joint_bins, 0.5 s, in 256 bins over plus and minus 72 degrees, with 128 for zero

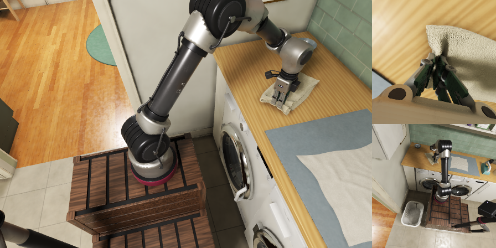R joints 69 34 97 0 49 -103, 403 -652 915, 0 -1 -100, 55 -84 1, 8. Camera -171 -160 1639, 61 -8 -79, -21 -98 -6

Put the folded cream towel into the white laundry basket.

128 110 128 132 133 126 11
